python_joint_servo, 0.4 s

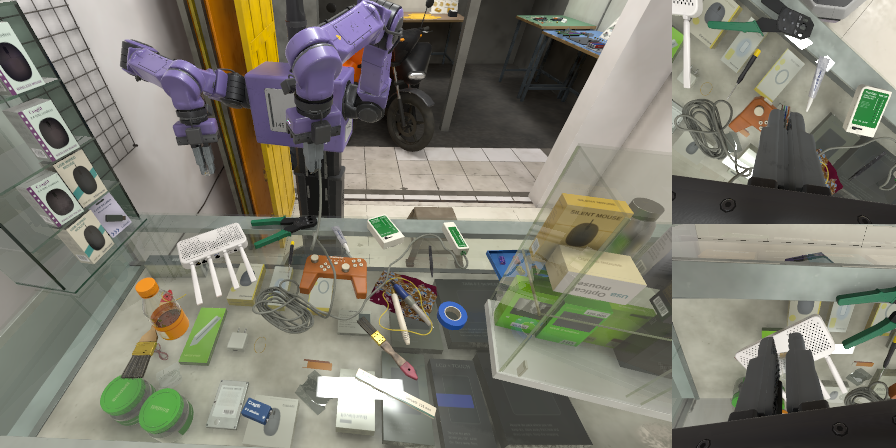R joints 128 41 71 107 -37 -98 66, 476 -120 1175, 16 8 -98, -43 90 0, 11. L joints 153 8 15 71 28 -108 86, 530 196 1266, -10 -10 -99, -64 77 -1, 4. Torso joints 814. Base. Camera 1074 387 1608, -72 -19 -67, -25 97 -1
right.servo_j([2.228, 0.715, 1.245, 1.859, -0.654, -1.703, 1.148])
right.gripper.move(0.011)
left.servo_j([2.665, 0.134, 0.267, 1.233, 0.482, -1.891, 1.503])
left.gripper.move(0.004)
torso.move(0.814)
base.move(0.000, 0.000, 0.000)

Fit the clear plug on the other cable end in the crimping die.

right.servo_j([2.226, 0.714, 1.245, 1.856, -0.652, -1.703, 1.146])
right.gripper.move(0.000)
left.servo_j([2.661, 0.134, 0.267, 1.229, 0.484, -1.894, 1.505])
left.gripper.move(0.000)
base.move(-0.025, 0.000, 0.007)
